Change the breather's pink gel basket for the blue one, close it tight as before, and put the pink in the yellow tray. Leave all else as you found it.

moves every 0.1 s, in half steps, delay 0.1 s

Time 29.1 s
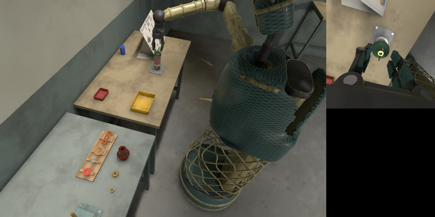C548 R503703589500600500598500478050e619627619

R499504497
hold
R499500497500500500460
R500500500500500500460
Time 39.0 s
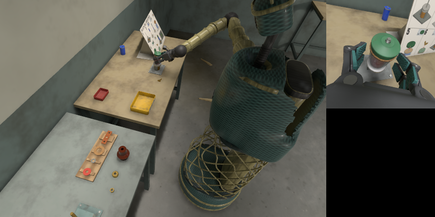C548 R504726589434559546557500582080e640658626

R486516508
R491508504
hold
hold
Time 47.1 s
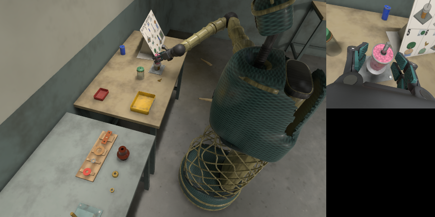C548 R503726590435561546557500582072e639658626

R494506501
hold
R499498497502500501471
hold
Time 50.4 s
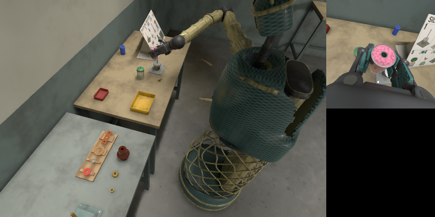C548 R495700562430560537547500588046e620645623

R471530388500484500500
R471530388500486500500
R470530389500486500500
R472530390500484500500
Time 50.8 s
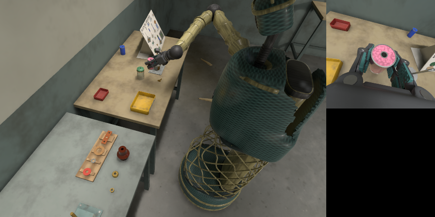C548 R488707537426560530537499593046e597644618

R473530389499484502500e397512461
R473530389499486502500e396516459
R472532390500486500500e396516452
R472532390500484500500
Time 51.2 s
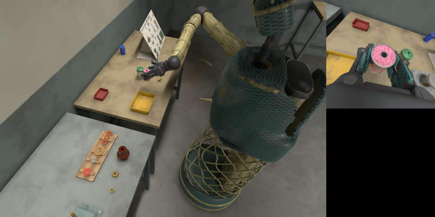C548 R483714514423560521527500596046e573646608

R473530391500484500500
R475532393500486500500
R477532405500488500500
R480532422500490500500
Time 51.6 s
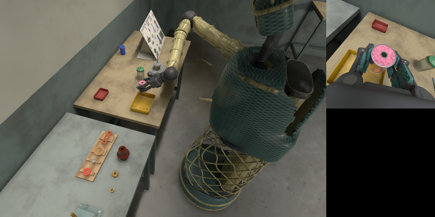C548 R477721491421560514517500599046e553650594

R489526450500492500500
R496520476
R500512493
hold
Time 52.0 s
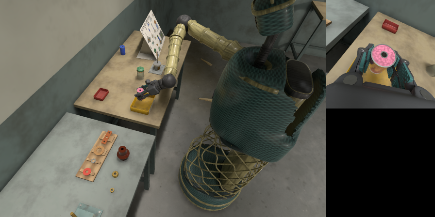C548 R476726484421560511513500599046e547654590

hold
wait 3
R502500504
hold
hold
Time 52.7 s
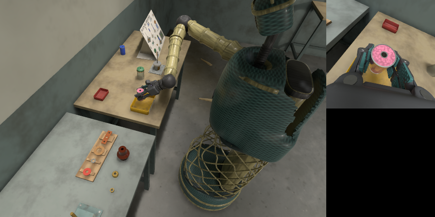C548 R476726484421560511513500599046e548654590

hold
hold
R507508497
R512520496
R515540495
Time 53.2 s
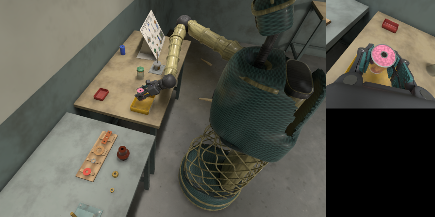C548 R477728484421560511513500599046e548655590

R512554496
R507556497
R503548499
R501534498
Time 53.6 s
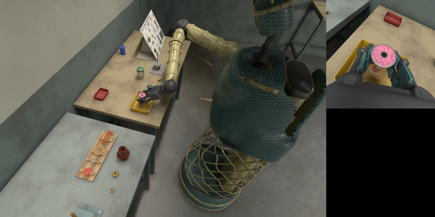C548 R479740484421560511514500599046e546663589

R501520498
R502510497
hold
hold
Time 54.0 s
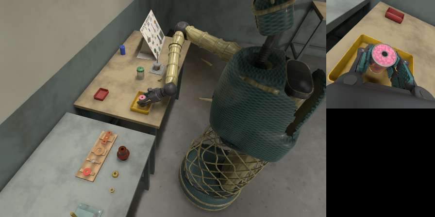C548 R479742484420559511513500599045e546665588

hold
R500504500498500499523
hold
R500500500
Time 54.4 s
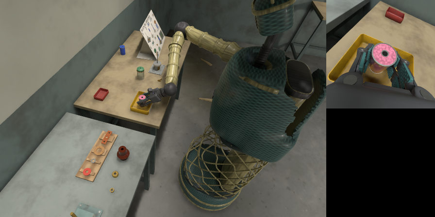C548 R479742484421560511513500599069e546665589

R501496498
R501496498
hold
hold
hold
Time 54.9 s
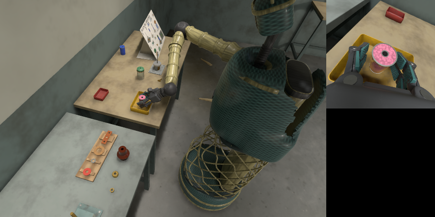C548 R479742484421560511513500599068e546665589

hold
hold
hold
R501500498
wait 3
R503486499
R507470497
R514442497500502500500
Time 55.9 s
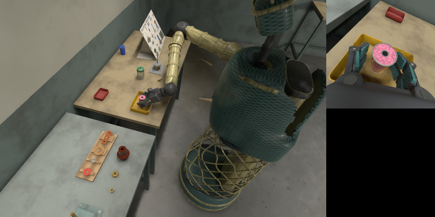C548 R479740483421560511513500599069e546663589

R521418497500506500500
R525392501500508500500
R523384512500512500516
R504396547500520500500
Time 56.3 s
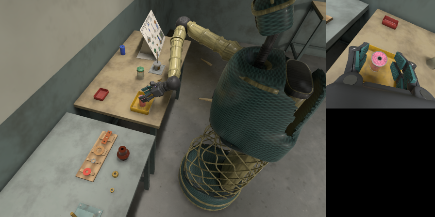C548 R484721484421560514518500598069e549650590

R480422582500528500500
R461452608502534501500
R453474617502536501500e543494534
R450484622502536501500
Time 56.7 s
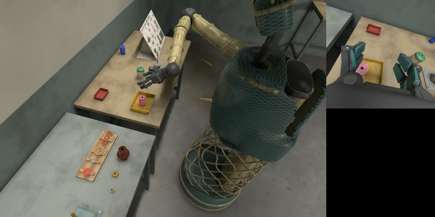C548 R479706502426560530538500593084e558643597

R450488622502534501500
R452490623502534501500
R452494623502534501500
R450498622502532501500
